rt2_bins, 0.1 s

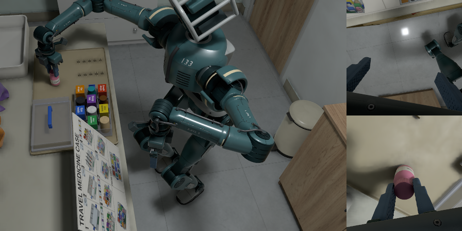R 501 -404 883, 0 0 -100, -43 90 0, 29. L 381 268 1022, 0 0 -100, -72 -69 0, 110. Base. Camera 778 780 2008, -42 -48 -77, -82 57 9

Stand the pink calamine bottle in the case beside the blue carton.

0 128 128 133 128 128 128 200 128 128 128 128 128 128 0 128 128 128
